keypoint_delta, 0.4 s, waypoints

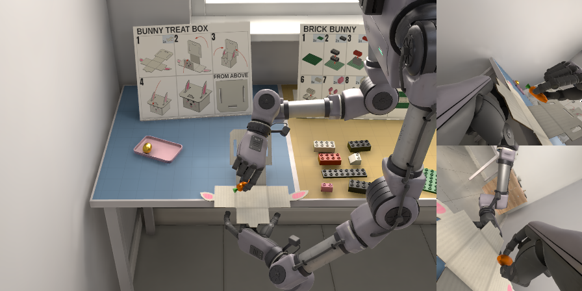R 59 932 1029, -41 90 -14, 2 -15 -99, 6, tips 15 32 124, 22 61 125, 5 45 63, -12 42 56, -28 40 51. L 82 1009 989, 2 0 100, 100 7 -2, 79, tips 15 23 119, 20 -31 83, 5 -112 125, -11 -33 67, -26 -32 62. Base. Camera 985, -1 61 79, 100 1 0

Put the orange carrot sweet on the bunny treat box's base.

R507533495501499494500501507t501509498i499489496m500500500r500500501l500500501 L499500501t500500500i500500500m500500500r500500500l501500500 B500500500
